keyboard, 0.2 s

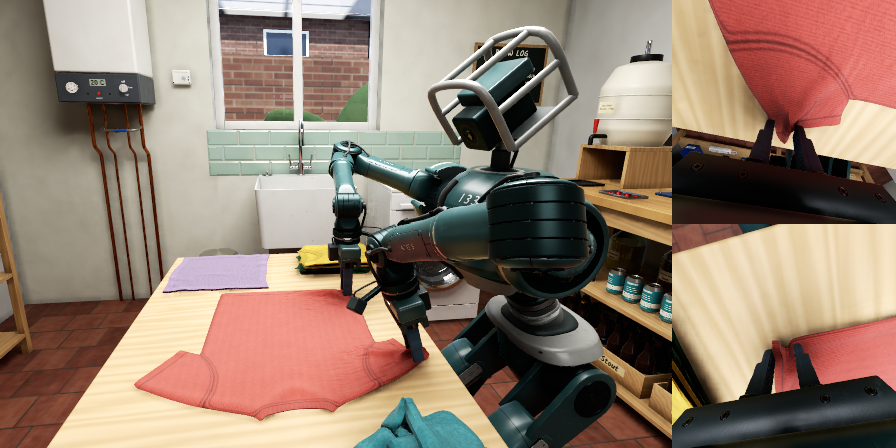R 29 408 920, 0 100 0, 16 0 -99, 27. L 147 407 648, 27 96 5, -16 -1 99, 27. Base. Camera 1230, 0 26 97, 100 -1 0

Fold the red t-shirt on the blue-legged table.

R> a1 w2 z7 L> s1 z7
